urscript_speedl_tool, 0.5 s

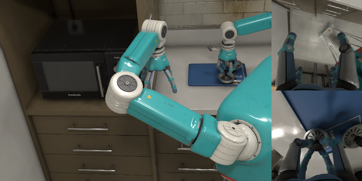R 345 1001 1547, 1 100 1, 98 -1 20, 23, tips 0 -18 122, 19 0 122, 0 19 123, -18 0 122. L 9 769 1139, 0 100 0, 65 0 76, 126, tips 0 73 123, 73 0 123, 0 -73 123, -73 0 123. Base. Camera 1073, -5 57 82, 100 9 0

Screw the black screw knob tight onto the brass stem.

speedl(in_tool([0.000, 0.000, -0.002, 0.00, 0.00, -0.72]), a=5) # right
rq_move(190) # right
set_thumb([0.000, -0.013, 0.001]) # right
set_index([0.011, 0.000, 0.001]) # right
set_middle([0.000, 0.012, 0.001]) # right
set_ring([-0.012, 0.000, 0.001]) # right
speedl(in_tool([0.000, 0.000, 0.000, 0.00, 0.00, 0.00]), a=5) # left
rq_move(0) # left
set_thumb([0.000, 0.000, 0.000]) # left
set_index([0.000, 0.000, 0.000]) # left
set_middle([0.000, 0.000, 0.000]) # left
set_ring([0.000, 0.000, 0.000]) # left
set_base([0.000, 0.000, 0.000])
